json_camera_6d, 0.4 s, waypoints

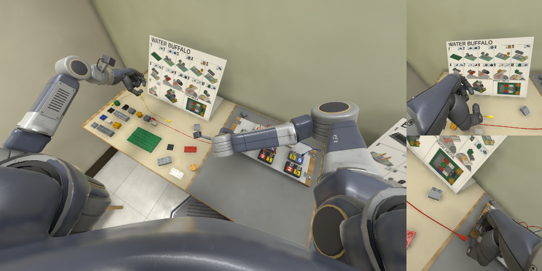R 88 36 695, 0 49 87, 35 -82 46, 8, tips 17 31 107, 18 64 108, 6 43 74, -10 40 66, -21 39 60. L -258 -200 621, 50 47 73, -10 87 -49, 12, tips 18 -28 106, 18 -67 108, 6 -43 74, -10 -40 66, -22 -39 59. Base. Camera 669, 0 -49 -87
{"right": {"position": [0.088, 0.036, 0.695], "rotation": [-0.938, -0.302, 0.169, 0.346, -0.817, 0.462], "gripper": 0.008, "thumb": [0.017, 0.031, 0.107], "index": [0.018, 0.064, 0.108], "middle": [0.006, 0.043, 0.074], "ring": [-0.010, 0.040, 0.066], "little": [-0.021, 0.039, 0.060]}, "left": {"position": [-0.258, -0.200, 0.621], "rotation": [0.861, -0.173, -0.479, -0.099, 0.866, -0.490], "gripper": 0.012, "thumb": [0.018, -0.028, 0.106], "index": [0.018, -0.067, 0.108], "middle": [0.006, -0.043, 0.074], "ring": [-0.010, -0.040, 0.066], "little": [-0.022, -0.039, 0.059]}, "base": [0.000, 0.000, 0.000]}

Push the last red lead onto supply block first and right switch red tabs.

{"right": {"position": [0.070, 0.046, 0.731], "rotation": [-0.940, -0.298, 0.166, 0.341, -0.819, 0.461], "gripper": 0.008, "thumb": [0.017, 0.030, 0.106], "index": [0.017, 0.063, 0.107], "middle": [0.006, 0.043, 0.075], "ring": [-0.010, 0.040, 0.066], "little": [-0.021, 0.039, 0.059]}, "left": {"position": [-0.259, -0.200, 0.622], "rotation": [0.861, -0.173, -0.479, -0.099, 0.866, -0.490], "gripper": 0.013, "thumb": [0.018, -0.027, 0.106], "index": [0.018, -0.067, 0.108], "middle": [0.006, -0.043, 0.075], "ring": [-0.010, -0.040, 0.066], "little": [-0.021, -0.039, 0.059]}, "base": [0.000, 0.000, 0.000]}
